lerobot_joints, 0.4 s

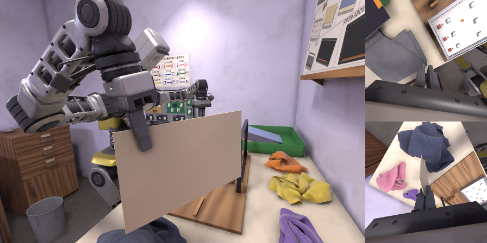R joints 109 80 -77 75 -85 113 -53, 392 -527 301, 15 15 -98, -78 62 -2, 2. L joints 85 68 -69 124 98 -105 6, 350 270 194, 0 1 -100, -78 -63 0, 7. Torso joints 356. Base. Camera 551 -804 401, -28 94 -20, 96 28 -4
{"right_j1.pos": 108.6, "right_j2.pos": 79.5, "right_j3.pos": -76.7, "right_j4.pos": 74.6, "right_j5.pos": -85.5, "right_j6.pos": 113.5, "right_j7.pos": -53.1, "right_grip.pos": 1, "left_j1.pos": 85.3, "left_j2.pos": 67.5, "left_j3.pos": -69.0, "left_j4.pos": 123.5, "left_j5.pos": 97.7, "left_j6.pos": -105.2, "left_j7.pos": 5.8, "left_grip.pos": 7, "t1.pos": 356.2, "forward.pos": 0.0, "left.pos": 0.0, "turn_left.pos": 0.0}

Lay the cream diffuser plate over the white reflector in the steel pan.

{"right_j1.pos": 107.0, "right_j2.pos": 82.5, "right_j3.pos": -73.2, "right_j4.pos": 98.4, "right_j5.pos": -78.7, "right_j6.pos": 107.9, "right_j7.pos": -41.9, "right_grip.pos": 0, "left_j1.pos": 83.9, "left_j2.pos": 69.4, "left_j3.pos": -67.4, "left_j4.pos": 123.6, "left_j5.pos": 97.9, "left_j6.pos": -100.1, "left_j7.pos": 0.3, "left_grip.pos": 24, "t1.pos": 356.3, "forward.pos": 0.0, "left.pos": 0.0, "turn_left.pos": 0.0}
